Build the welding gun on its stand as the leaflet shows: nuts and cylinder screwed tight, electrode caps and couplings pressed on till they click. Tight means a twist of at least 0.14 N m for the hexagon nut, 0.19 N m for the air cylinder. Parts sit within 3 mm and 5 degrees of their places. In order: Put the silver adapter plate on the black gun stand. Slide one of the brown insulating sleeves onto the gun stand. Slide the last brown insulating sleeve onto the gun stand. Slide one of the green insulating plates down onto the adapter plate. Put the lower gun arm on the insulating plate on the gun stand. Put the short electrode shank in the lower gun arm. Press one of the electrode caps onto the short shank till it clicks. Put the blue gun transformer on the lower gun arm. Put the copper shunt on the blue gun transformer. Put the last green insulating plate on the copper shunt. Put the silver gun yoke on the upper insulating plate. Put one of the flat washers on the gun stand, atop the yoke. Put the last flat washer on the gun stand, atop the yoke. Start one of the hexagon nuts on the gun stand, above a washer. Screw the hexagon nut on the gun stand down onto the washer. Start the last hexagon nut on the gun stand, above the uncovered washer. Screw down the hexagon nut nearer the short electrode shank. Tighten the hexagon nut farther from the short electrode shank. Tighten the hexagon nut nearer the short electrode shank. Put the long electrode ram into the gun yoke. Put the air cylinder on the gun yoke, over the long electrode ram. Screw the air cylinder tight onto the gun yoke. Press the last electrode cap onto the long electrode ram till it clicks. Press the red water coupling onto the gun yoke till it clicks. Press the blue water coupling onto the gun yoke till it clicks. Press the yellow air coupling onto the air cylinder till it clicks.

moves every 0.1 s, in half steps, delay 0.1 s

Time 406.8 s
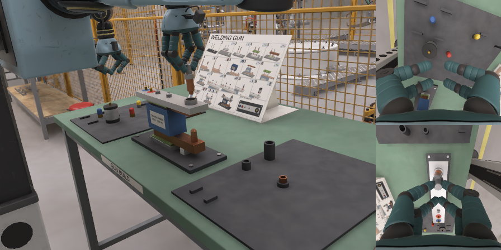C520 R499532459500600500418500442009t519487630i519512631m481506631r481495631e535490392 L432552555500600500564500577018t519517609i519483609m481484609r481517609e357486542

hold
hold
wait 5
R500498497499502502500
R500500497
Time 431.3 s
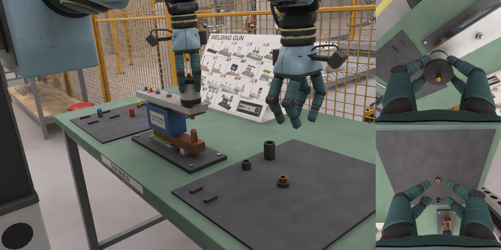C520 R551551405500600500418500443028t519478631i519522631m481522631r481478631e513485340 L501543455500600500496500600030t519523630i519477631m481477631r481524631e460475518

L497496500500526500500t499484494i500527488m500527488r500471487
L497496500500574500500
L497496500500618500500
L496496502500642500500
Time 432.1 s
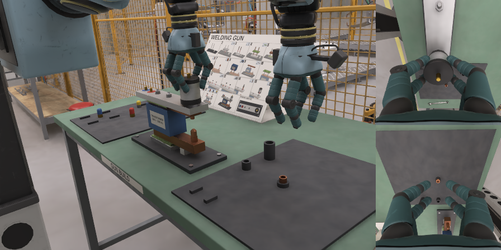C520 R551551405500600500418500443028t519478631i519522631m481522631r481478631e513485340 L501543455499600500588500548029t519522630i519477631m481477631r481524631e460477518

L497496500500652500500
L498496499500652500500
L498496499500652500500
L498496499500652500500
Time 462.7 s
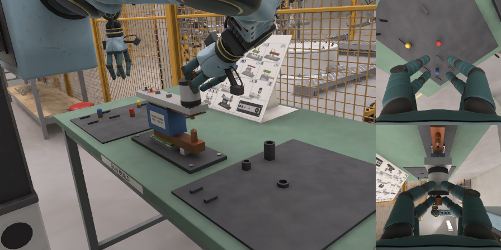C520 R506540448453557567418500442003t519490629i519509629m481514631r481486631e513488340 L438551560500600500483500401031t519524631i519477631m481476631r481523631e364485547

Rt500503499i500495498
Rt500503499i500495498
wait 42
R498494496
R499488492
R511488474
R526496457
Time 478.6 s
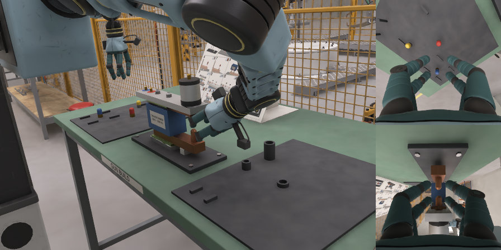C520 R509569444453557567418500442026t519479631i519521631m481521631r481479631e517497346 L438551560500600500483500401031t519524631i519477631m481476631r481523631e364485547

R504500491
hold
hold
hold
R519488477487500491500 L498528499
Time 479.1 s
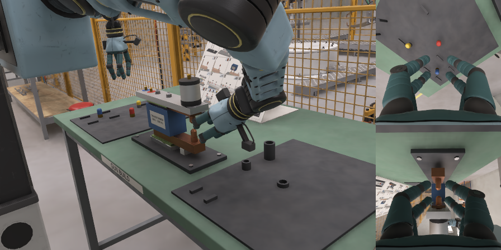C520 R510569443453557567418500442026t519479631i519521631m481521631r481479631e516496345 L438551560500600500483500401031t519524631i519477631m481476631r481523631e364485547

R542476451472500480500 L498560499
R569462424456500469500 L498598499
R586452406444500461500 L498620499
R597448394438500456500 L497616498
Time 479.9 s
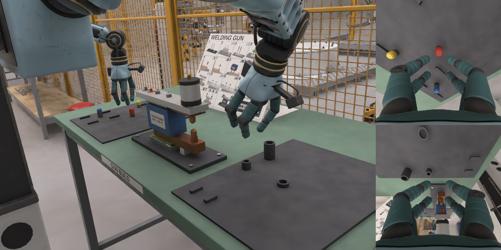C520 R531559420476591534418500442026t519479631i519521631m481521631r481479631e509484337 L438576560499600500483500401031t519524631i519476631m481476631r481523631e370489550

R569464426456502469500
R542478454472500480500
R521488478485500490500
hold
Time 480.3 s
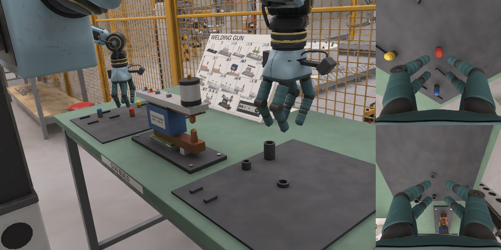C520 R546552404498600503418500443026t519479631i519521631m481521631r481479631e509483337 L438578560500600500483500401031t519524631i519476631m481476631r481523631e371489550

hold
hold
hold
hold
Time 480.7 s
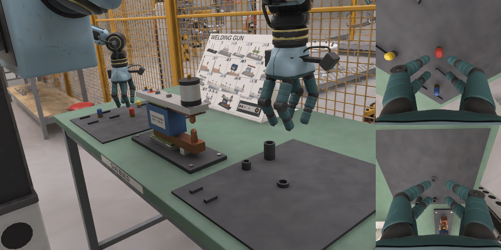C520 R547551403500600501418500443026t519479631i519521631m481521631r481479631e509483337 L438578560500600500483500401031t519524631i519476631m481476631r481523631e371489550

hold
L500500497
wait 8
L498514499
L498530499
L498536499
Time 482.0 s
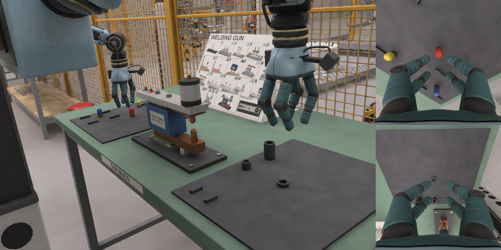C520 R547551403500600500418500443026t519479631i519521631m481521631r481479631e509483337 L439578560500600500483500401031t519524631i519476631m481476631r481523631e371489550

L501534498
L498524499
L498518499
hold
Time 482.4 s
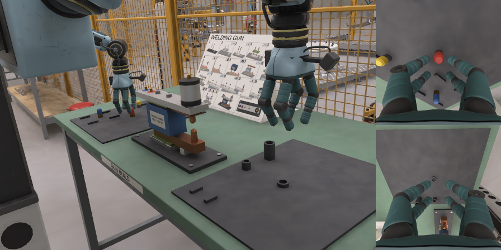C520 R547551403500600500418500443026t519479631i519521631m481521631r481479631e509483337 L439584560500600500483500401031t519524631i519476631m481476631r481523631e373491551

hold
hold
Lt500494500i500506500m500506500r500494500
Li500505500m500505500r500495500
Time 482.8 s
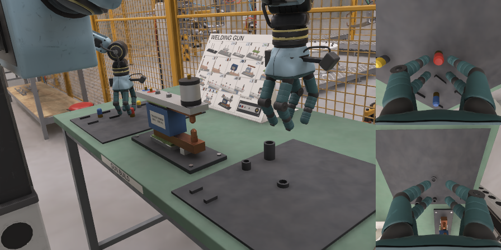C520 R547551403500600500418500443026t519479631i519521631m481521631r481479631e509483337 L439585560500600500483500401031t519524631i519477631m481476631r481523631e374491551

Lt500495498i500507498m500507498r500493498
Lt500495500i500504500m500505500r500496500
Lt500495500i500505500m500505500r500496500
Lt500497501i500503501
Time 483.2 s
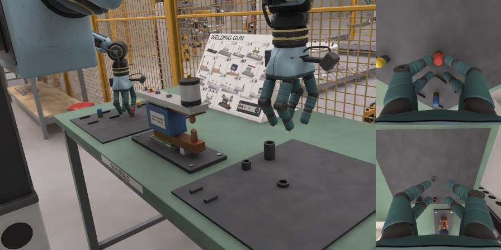C520 R547551403500600500418500443026t519479631i519521631m481521631r481479631e509483337 L439585560500600500483500401018t519517631i519483630m481483631r481517630e374491551

Lt500501500i500499500m500504500r500496500
Lr500496500
Lt500495499i500506498m500505499r500496499
Lt500491497i500513496m500509496r500492497
Lt500488496i500517494m500512494r500489495
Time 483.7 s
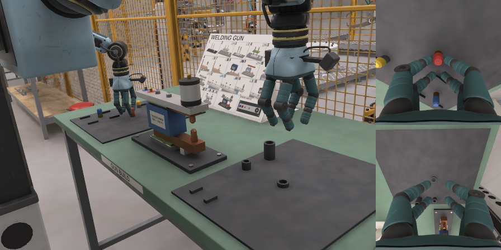C520 R547551403500600500418500443026t519479631i519521631m481521631r481479631e509483337 L439585560500600500483500401017t519516631i519483631m481488631r481512631e374491551

Lt500490496
Lt500490496m500507497r500493497
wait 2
L498492499
L498478499
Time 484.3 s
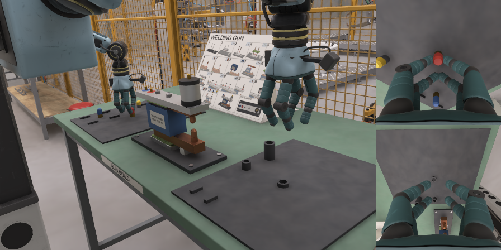C520 R547551403500600500418500443026t519479631i519521631m481521631r481479631e509483337 L439585560500600500483500401013t519514631i519485631m481495628r481507628e374491551

L498442499
L501408496
L504384483498498499500
L513378465498496499500
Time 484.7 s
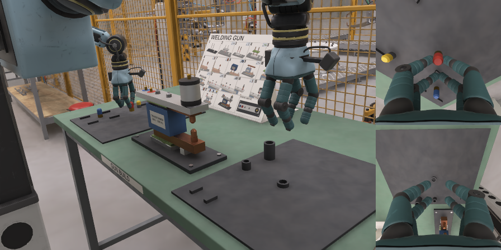C520 R547551403500600500418500443026t519479631i519521631m481521631r481479631e509483337 L439578560500600500483500401013t519514631i519485631m481495628r481507628e371489550

L527392434500492500500
L541412404499490502500
L554432379499486502500
L560442366499484502500
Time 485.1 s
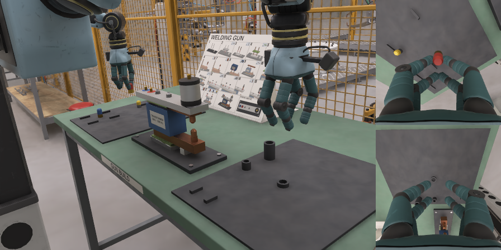C520 R547551403500600500418500443026t519479631i519521631m481521631r481479631e509483337 L443559551501600500487501401013t519514631i519485631m481495628r481507628e368486549

L560448359499484502500e595502533
L561448355499484502500e613494534
L561448355500484500500e634496526
L560450356500484500500e648492516
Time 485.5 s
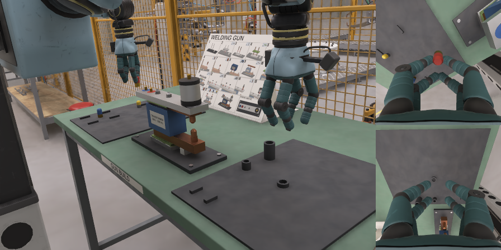C520 R547551403500600500418500443026t519479631i519521631m481521631r481479631e509483337 L453550528500600500496500400013t519514631i519485631m481495628r481507628e382486554

L560452356498484499500
L558458362498484499500
L542484395497488500500
L526510432497492500500
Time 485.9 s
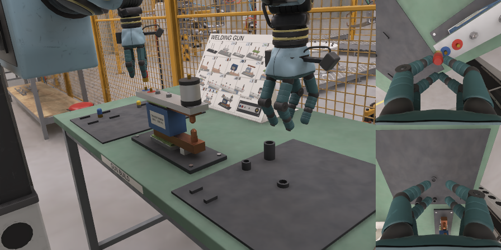C520 R547551403500600500418500443026t519479631i519521631m481521631r481479631e509483337 L464542504500600501505501400013t519514631i519484631m481495628r481507628e408485555

R496498499 L510520468
hold
hold
hold
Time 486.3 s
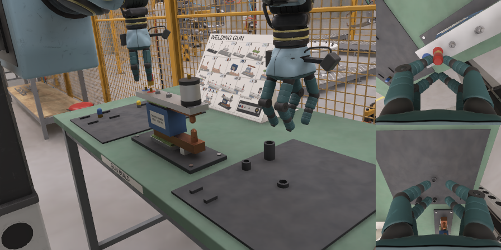C520 R547551402500600500418500443026t519479631i519521631m481521631r481479631e509483337 L468543496499600501509501400013t519514631i519484631m481495628r481507628e418486553

hold
hold
hold
hold
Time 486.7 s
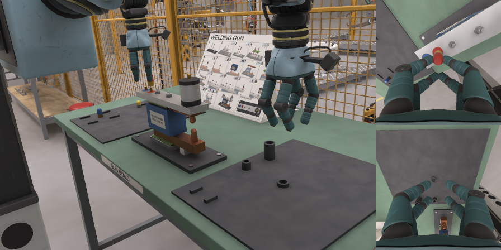C520 R547551402500600501418500443026t519479631i519521631m481521631r481479631e509483337 L468543496500600500509500400013t519514631i519484631m481495628r481507628e418487553

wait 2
L494500501
hold
L494504501
L494508501
L496510502
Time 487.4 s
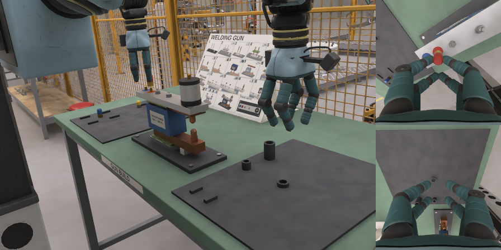C520 R547551402500600501418500443026t519479631i519521631m481521631r481479631e509483337 L467544496500600500509500400013t519514631i519484631m481495628r481507628e417487553

L497512500
L497512500
L497510500
L497506500
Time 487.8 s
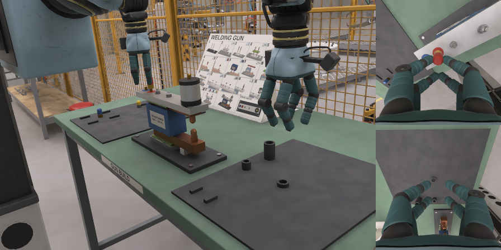C520 R547551402500600501418500443026t519479631i519521631m481521631r481479631e509483337 L467546496500600500509500400013t519514631i519484631m481495628r481507628e417488553

hold
hold
L497508500t500489496i500520492m500509496r500491496
L497514500t500482492i500529485m500517490r500482490
L497518500t500480490i500532482m500520487r500479487
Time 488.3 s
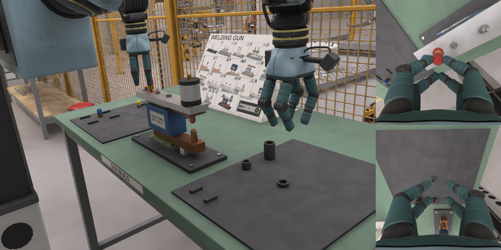C520 R547551402500600501418500443026t519479631i519521631m481521631r481479631e509483337 L467547496500600500509500400013t519514631i519485631m481495628r481507628e417488553

L496516499m500520487
L496518499500500500500t500480491
L497518500
L497516500
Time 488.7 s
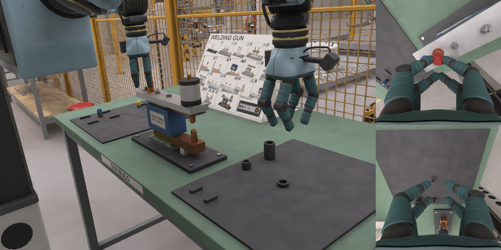C520 R547551402500600501418500443026t519479631i519521631m481521631r481479631e509483337 L467548496501600500509500400012t519513630i519485631m481496627r481506628e417489553

L497510500
L496502499
L497496500
L497494500
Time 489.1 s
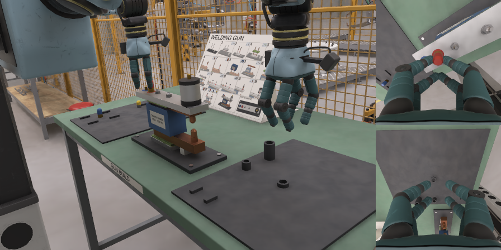C520 R547551402500600501418500443026t519479631i519521631m481521631r481479631e509483337 L467549496501600501509501400012t519513630i519485631m481496627r481506628e417489553

L497494500
L496494499
hold
hold
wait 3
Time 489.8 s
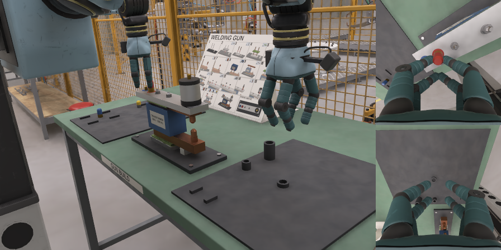C520 R547551402500600500418500443026t519479631i519521631m481521631r481479631e509483337 L467548496500600500509500400012t519514631i519485631m481496627r481506628e417489553

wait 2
L497500500
L497506500
L496508499
L497510500
L497510500
hold
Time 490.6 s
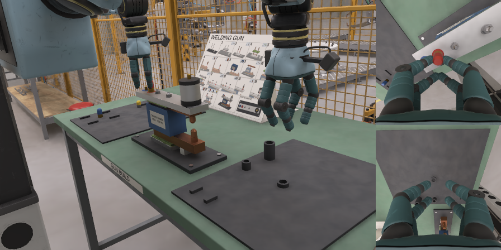C520 R547551402500600501418500443026t519479631i519521631m481521631r481479631e509483337 L467548496500600500509500400012t519513630i519485631m481496627r481506628e417489553

L497504500
L497498500t500485494i500525488m500515491r500484491
Lt500495498i500509497m500505497r500494497
Lt500501500i500499500m500499500r500501500
